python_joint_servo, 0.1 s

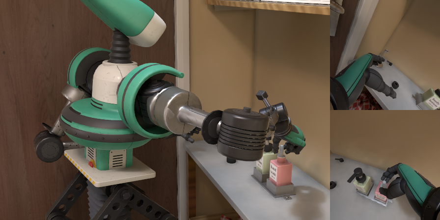R joints 108 90 -113 129 61 -39 75, 466 -250 149, 12 49 -86, 97 -24 0, 21, tips 15 28 125, 24 64 125, 6 65 125, -10 40 63, -22 40 57. L joints -38 6 -6 139 4 -14 69, 394 127 107, 66 -69 -30, -75 -65 -14, 96, tips 15 12 123, 21 -106 124, 4 -106 125, -13 -107 122, -28 -104 102. Torso joints 267. Base. Camera -474 -1121 652, 49 83 -28, 86 -51 -3
right.servo_j([1.882, 1.575, -1.971, 2.245, 1.063, -0.675, 1.313])
right.gripper.move(0.021)
right.move_thumb(0.015, 0.028, 0.125)
right.move_index(0.024, 0.064, 0.125)
right.move_middle(0.006, 0.065, 0.125)
right.move_ring(-0.010, 0.040, 0.063)
right.move_little(-0.022, 0.040, 0.057)
left.servo_j([-0.656, 0.100, -0.108, 2.426, 0.070, -0.248, 1.199])
left.gripper.move(0.096)
left.move_thumb(0.015, 0.012, 0.123)
left.move_index(0.021, -0.106, 0.124)
left.move_middle(0.004, -0.106, 0.125)
left.move_ring(-0.013, -0.107, 0.122)
left.move_little(-0.028, -0.104, 0.102)
torso.move(0.267)
base.move(0.000, 0.000, 0.000)

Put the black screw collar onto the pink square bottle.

right.servo_j([1.894, 1.577, -1.953, 2.247, 1.093, -0.711, 1.289])
right.gripper.move(0.025)
right.move_thumb(0.015, 0.026, 0.124)
right.move_index(0.024, 0.067, 0.125)
right.move_middle(0.006, 0.068, 0.125)
right.move_ring(-0.010, 0.040, 0.065)
right.move_little(-0.021, 0.040, 0.058)
